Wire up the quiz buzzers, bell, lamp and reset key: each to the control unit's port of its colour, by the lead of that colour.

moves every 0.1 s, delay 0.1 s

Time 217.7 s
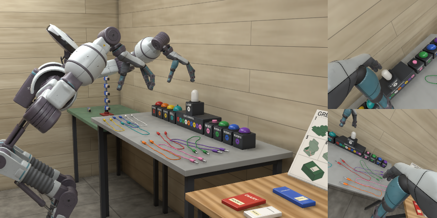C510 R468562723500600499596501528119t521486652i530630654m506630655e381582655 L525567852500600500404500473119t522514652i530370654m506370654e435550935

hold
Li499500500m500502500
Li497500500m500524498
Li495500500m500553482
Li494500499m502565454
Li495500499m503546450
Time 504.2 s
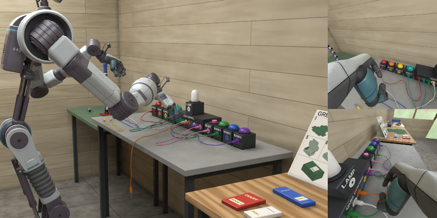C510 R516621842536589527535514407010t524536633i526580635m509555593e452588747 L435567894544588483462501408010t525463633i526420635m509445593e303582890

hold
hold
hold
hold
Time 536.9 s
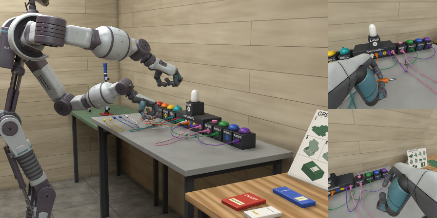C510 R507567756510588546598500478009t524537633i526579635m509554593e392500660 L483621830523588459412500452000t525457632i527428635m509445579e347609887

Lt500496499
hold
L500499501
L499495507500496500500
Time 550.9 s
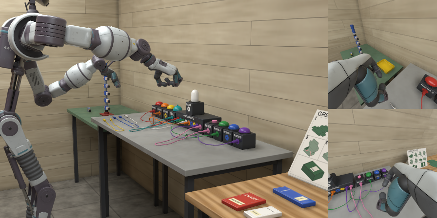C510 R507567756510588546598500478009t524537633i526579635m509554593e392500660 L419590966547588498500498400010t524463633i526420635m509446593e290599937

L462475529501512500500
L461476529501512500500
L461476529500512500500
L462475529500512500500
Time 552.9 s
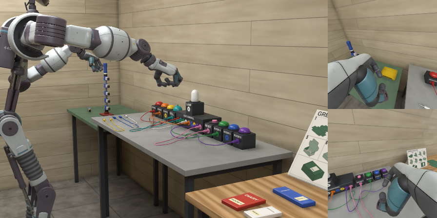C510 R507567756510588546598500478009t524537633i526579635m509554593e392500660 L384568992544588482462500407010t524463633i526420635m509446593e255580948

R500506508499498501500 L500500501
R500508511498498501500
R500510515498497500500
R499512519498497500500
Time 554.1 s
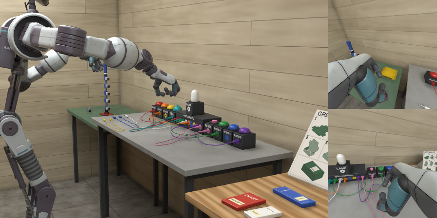C510 R504584781502593536600500494009t524537633i526579635m509554593e410510670 L384568992544588482462500407010t524463633i526420635m509446593e255580948

R488526543497493500500
R485527546497493500500
R484525547497493500500
R481527548497492500500e521533528
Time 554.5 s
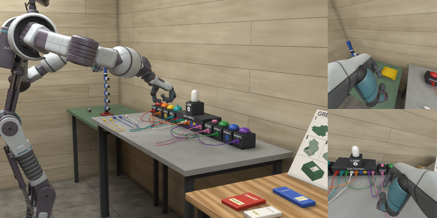C510 R498596801498595531600500505009t524537633i526579635m509554593e423524682 L384568992544588482462500407010t524463633i526420635m509446593e255580948

R479528549498493499500e518537529
R476527550498493499500e516538530
R474525551499494499500e514538531
R472524551500494499500e511540532
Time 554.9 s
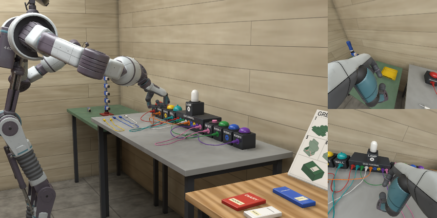C510 R490606818496596528599500514009t524537633i526579635m509554593e428535691 L384568992544588482462500407010t524463633i526420635m509446593e255580948

R470522551500494499500e508541533
R468521550500495499500e506542534
R467518550501495499500e502542535
R465518548502496499500e498542535
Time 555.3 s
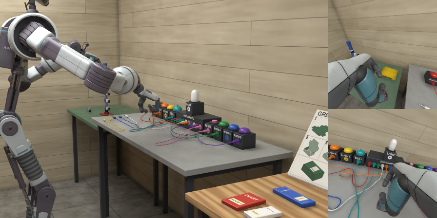C510 R478615839495596527597499523009t524537633i526579635m509554593e432552705 L384568992544588482462500407010t524463633i526420635m509446593e255580948

R465514547502497499500e495542535
R464513545502497500500e493542536
R463511544503498500500e490541535
R464507542503499500500e486539535
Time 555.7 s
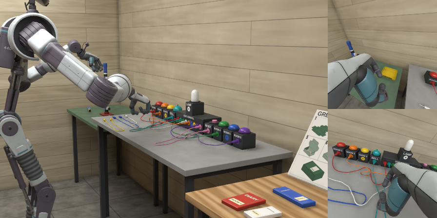C510 R463622859494596529596498528009t524537633i526579635m509554593e430570720 L384568992544588482462500407010t524463633i526420635m509446593e255580948

R464505540503499500500e483537534
R465504537503499500500e481536533
R466503534504500500500e480535532
R467500533504501500500e479532531
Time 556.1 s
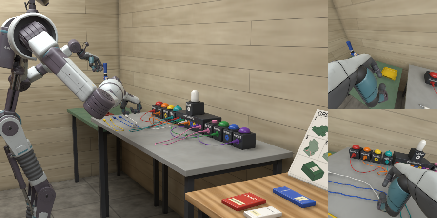C510 R448624876493594533596497529009t524537633i526579635m509554593e424585735 L384568992544588482462500407010t524463633i526420635m509446593e255580948

R469498530503502501500e477529531
R471496528503502501500e476527529
R472497525503502501500e476525527
R474497522503502501500e476523525
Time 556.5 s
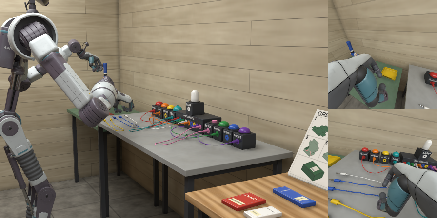C510 R433623890492592538596497527009t524537633i526579635m509554593e412600750 L384568992544588482462500407010t524463633i526420635m509446593e255580948

R477494521503502501500e477520523
R479495518503502501500e477518522
R481495516503503501500e479516520
R483496514502503502500e480514518
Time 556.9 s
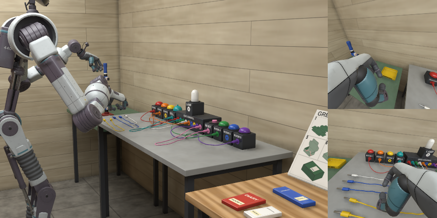C510 R424621898492590542597498524009t524537633i526579635m509554593e403608759 L384568992544588482462500407010t524463633i526420635m509446593e255580948

R485494512502502502500e482511517
R487495510502502501500e484509514
R489497508501502501500e486508512
R491497507501502501500e488506511
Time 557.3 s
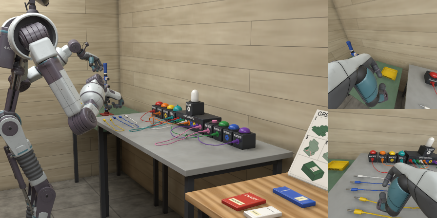C510 R418619903491589545598499520009t524537633i526579635m509554593e396612765 L384568992544588482462500407010t524463633i526420635m509446593e255580948

R493497505e490505508
R495498504
R497499502
R499499501501501500500
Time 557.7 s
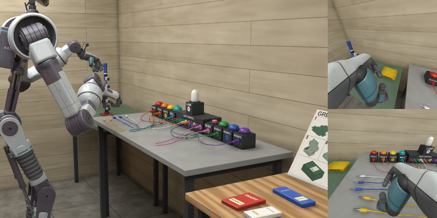C510 R415618905491589546598500519009t524537633i526579635m509554593e393613768 L384568992544588482462500407010t524463633i526420635m509446593e255580948

R500500500
R500500500500500500500
hold
hold
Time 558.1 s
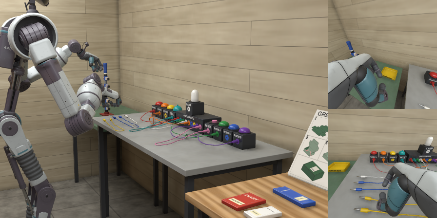C510 R415618906491588546598500518009t524537633i526579635m509554593e393614768 L384568992544588482462500407010t524463633i526420635m509446593e255580948

R499504507500500502500
R497509516499500505500
R494518527498500508500
R493526535498500510500
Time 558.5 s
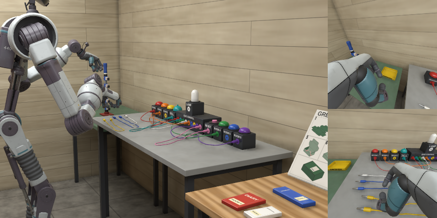C510 R413622911486588545598507518009t524537633i526579635m509554593e391614774 L384568992544588482462500407010t524463633i526420635m509446593e255580948

R494534530499501509500e491502524
R496539518499501506500e492503509
R498537506e492503498
R499529501
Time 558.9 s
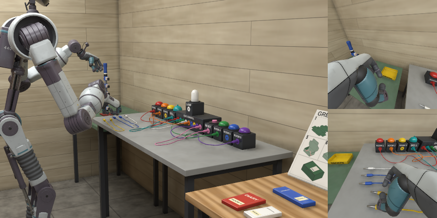C510 R411637920478587543597516518009t524537633i526579635m509554593e387615781 L384568992544588482462500407010t524463633i526420635m509446593e255580948

R500520499
R499517499
R499511500
R500505500 L500500500
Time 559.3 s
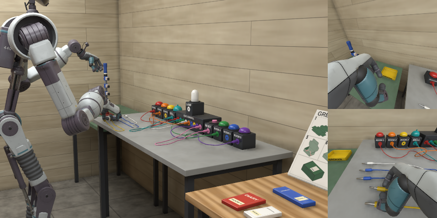C510 R411643920478587544597516518009t525537633i526579635m509554593e385616779 L384568992544588482462500407010t524463633i526420635m509446593e255580948

hold
Rt499503501i500497501
Rt499501500i500499500m500500499
Rt499504499i500497499m500500497
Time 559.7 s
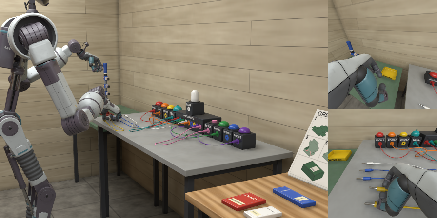C510 R411643920478587544597516518006t525539633i527577634m509554593e385616779 L383568992544588482462500407010t524463633i526420635m509446593e255580948

Rt500507497i501494498m500499496
Rt500508497i501493498m500500496
Rt500507498i501494498m500500496
Rt499505499m500500496
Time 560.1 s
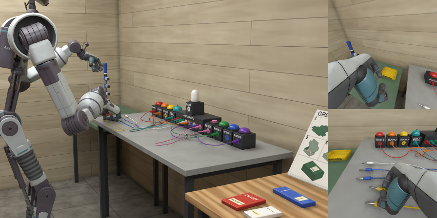C510 R411643920478587544597516517000t526544631i527573633m509554588e385616779 L383568992544588482462500407010t524463633i526420635m509446593e255580948

Ri501496499m500500496
R503503501500500497500t498503500i500497500m500500496
R507504502501500494500t499501500i500499500m500500496
R510505503502500492500m500500497
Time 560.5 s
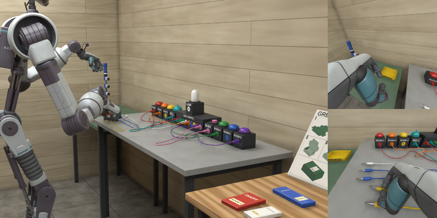C510 R413643921481588544598512517000t526544632i527572634m509554583e385616779 L383568992544588482462500407010t524463633i526420635m509446593e255580948

R510506502502500492500t498500500m500501498
R507506502501500493500t498503499i500497499m500501500
Rt498507498i501493498m500501500
R500501500m500501499
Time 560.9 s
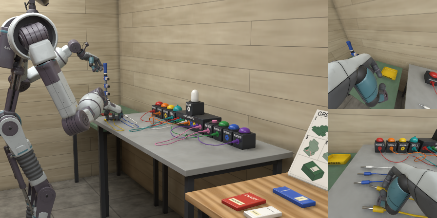C510 R416643922488588545598504518000t526544632i527572634m509555581e386616779 L383568992544588482462500407010t524463633i526420635m509446593e255580948

R500495499e504499499
R500485500500500499500t499508497i501493497m500501498e507498501
R501475500t500506497i501494497e507497503
R500467500500500498500t500503499i501497499e507496505
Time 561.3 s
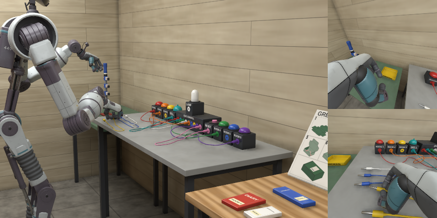C510 R416639922489588546598503518000t525545633i527572635m509556579e387616779 L384568992544588482462500407010t524463633i526420635m509446593e255580948

R500463500500500498500t500502499e508495507
R499465500e507496508
R499471500500500499500e506496507
R500483500
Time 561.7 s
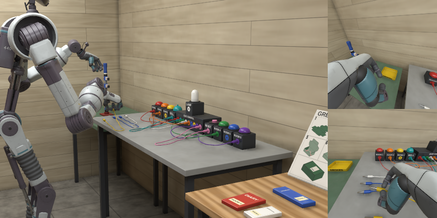C510 R416624921491588546598501518000t525544633i527572635m509556579e391614782 L383568992544588482462500407010t524463633i526420635m509446593e255580948

R500492501
R500500500t500504498i500496498
hold
hold
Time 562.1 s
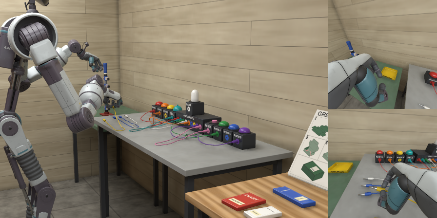C510 R416622922491588546598500518000t525544633i527572635m509556579e391613783 L384568992544588482462500407010t524463633i526420635m509446593e255580948

R506495497500501500500
R516488492500502500500
R528480487500504500500
R536474483500506500500e517492497
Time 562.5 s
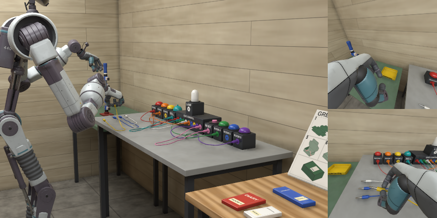C510 R422617919493588546599500515000t525544633i527572635m509556579e393612782 L383568992544588482462500407010t524463633i526420635m509446593e255580948

R541470480500507500500e520491497
R544469479500508500500e521490497
R543472477499509500500e518490496
R543474474499510499500e517490494
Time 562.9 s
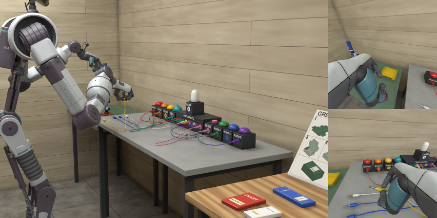C510 R438606911497588547600501505000t525544633i527572635m509556579e400609781 L384568992544588482462500407010t524463633i526420635m509446593e255580948

R542479470500510499500e514492489
R541484466500511498500e512494487
R541487464499513498500t500504499e510495485
R540491461499514498500e508496484
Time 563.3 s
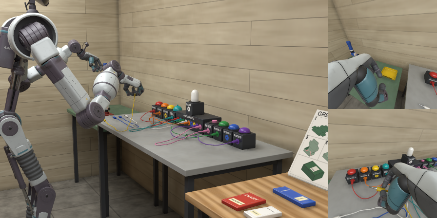C510 R456598899506588547599499490000t525544633i527572635m509556579e406606777 L384568992544588482462500407010t524463633i526420635m509446593e255580948

R538495460499515498500t500506498i501495498e506497482
R536500458499515497500i501494497e504498481
R536501457499515497500t501507497i502493497e503498481
R535503456498515497500t501508496i502492496e502499482
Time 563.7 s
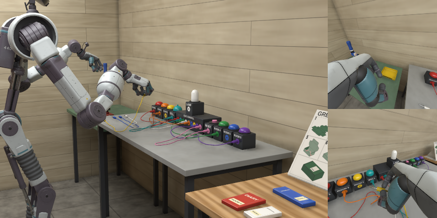C510 R474596879519588543594495467000t525545633i527572635m509556579e409604767 L384568992544588482462500407010t524463633i526420635m509446593e255580948

R535504457498516497500t501507496i501493496e502498485
R535507458497517498500t501508496i501492496e502498487
R534509459497518498500e502497490
R534512459496518498500e502497492
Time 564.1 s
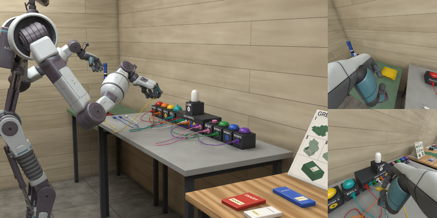C510 R489598861531588535584491446000t525545633i527572635m509556579e410604761 L384568992544588482462500407010t524463633i526420635m509446593e255580948

R534516460496519498500e503498496
R534520462495520498500e503498501
R532523466494520499500e504498506
R530525469494520500500e505497511
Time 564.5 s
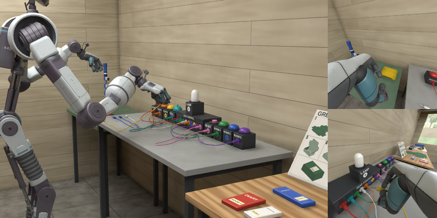C510 R502605846540589522568487428000t525545633i527572635m509556579e410603760 L384568992544588482462500407010t524463633i526420635m509446593e255580948

R529529472494520501500e506497514
R530531474494519501500
R529530479495516501500
R526530486496512501500
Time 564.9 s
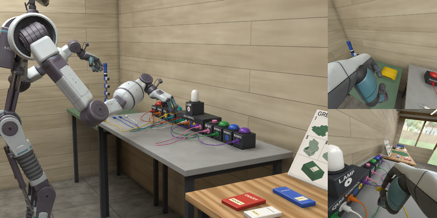C510 R515616833542591503547481414000t525545633i527572635m509556579e413602765 L384568992544588482462500407010t524463633i526420635m509446593e255580948

R525528495498507500500
R523528502499504500500
R520526505
R517522506e506494511
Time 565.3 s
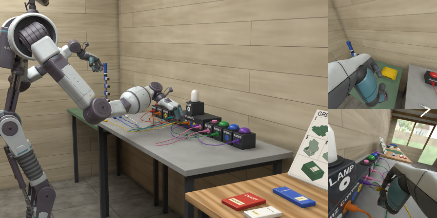C510 R527629831541591497538479410000t525545633i527572635m509556579e416599775 L384568992544588482462500407010t524463633i526420635m509446593e255580948

R511515505
hold
hold
Rt500505498i501494497
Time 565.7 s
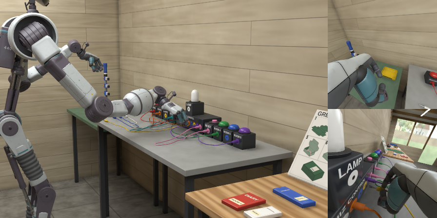C510 R530633832542591497538479410000t525545633i527572635m509556579e417598776 L384568992544588482462500407010t524463633i526420635m509446593e255580948

Rt500503499i500496498
R500501500
R501501500500499500500
R504499501499497500500
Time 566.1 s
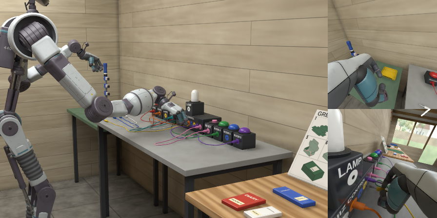C510 R530633832542591497539479410000t525544633i527572635m509556579e417598776 L384568992544588482462500407010t524463633i526420635m509446593e255580948

R507498502499496501500
R508498502500496501500
R507499503500497501500
R506500503
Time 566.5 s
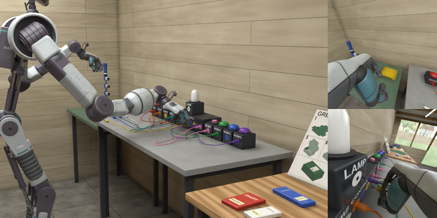C510 R532632833541591498543479412000t525544633i527572635m509556579e418597776 L384568992544588482462500407010t524463633i526420635m509446593e255580948

R506500503
hold
hold
hold
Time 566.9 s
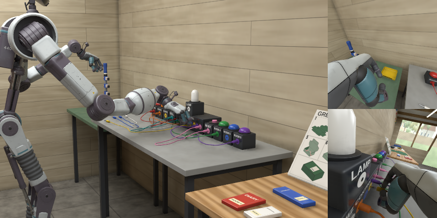C510 R534632834541591498544479413000t525544633i527572635m509556579e419596777 L384568992544588482462500407010t524463633i526420635m509446593e255580948

hold
hold
R500499500
hold
hold
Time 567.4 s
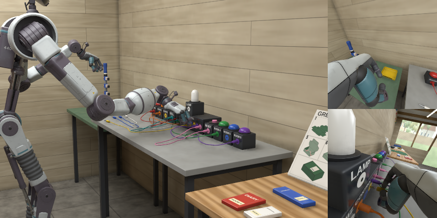C510 R534632834541591498544479413000t525544633i527572635m509556579e419596777 L384568992544588482462500407010t524463633i526420635m509446593e255580948

hold
R502502501502500497500t500505498i501495498m500499501
R505504503503500493500t501509496i502492496
R507505504503500493500t501511494i502489494
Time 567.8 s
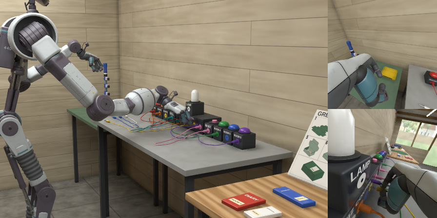C510 R535633835545590500543479412000t525545633i527572636m509555580e418597777 L384568992544588482462500407010t524463633i526420635m509446593e255580948

R508503504503500495500t501509496i502492496
R506501503502500497500t501503499i501497499
Rt501499500i500501500
hold
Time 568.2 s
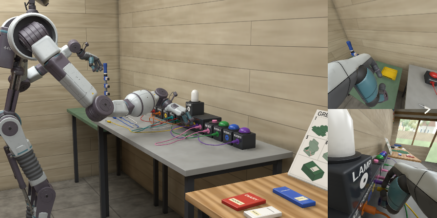C510 R537633836549587503542479412000t524545633i528572636m509555580e418597777 L383568992544588482462500407010t524463633i526420635m509446593e255580948

Rt500498500i499501500
Rt500498500i499501500
Rt500496500i499504500
Rt500493500i499508499m500499504
Rt500495500i499506499m500500507
